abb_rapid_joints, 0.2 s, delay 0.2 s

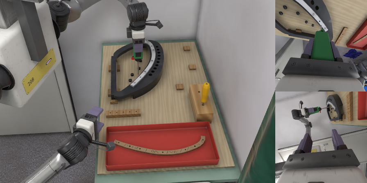R joints 15 44 -34 133 99 -43 43, 344 -70 244, 5 99 -14, -1 -14 -99, 60. L joints 68 81 -66 133 90 -94 76, 350 364 267, -1 0 -100, 41 -91 0, 42. Torso joints 359. Base. Camera 738 -718 1084, -25 68 -69, 95 33 -2
T_ROB_R: MoveAbsJ [14.9,44.0,-33.8,132.9,99.5,-42.7,42.9], vmax, fine, tool0;
T_ROB_R: g_MoveTo 59.7;
T_ROB_L: MoveAbsJ [68.2,80.9,-65.8,133.4,89.8,-94.4,76.2], vmax, fine, tool0;
T_ROB_L: g_MoveTo 41.8;
Set_torso [358.7];
Set_base [0.0,0.0,0.0];

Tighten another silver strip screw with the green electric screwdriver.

T_ROB_R: MoveAbsJ [14.9,44.0,-33.8,132.8,99.5,-42.8,42.8], vmax, fine, tool0;
T_ROB_L: MoveAbsJ [66.9,85.8,-65.1,126.5,90.0,-92.6,62.5], vmax, fine, tool0;
T_ROB_L: g_MoveTo 31.8;
Set_base [0.0,0.2,0.0];
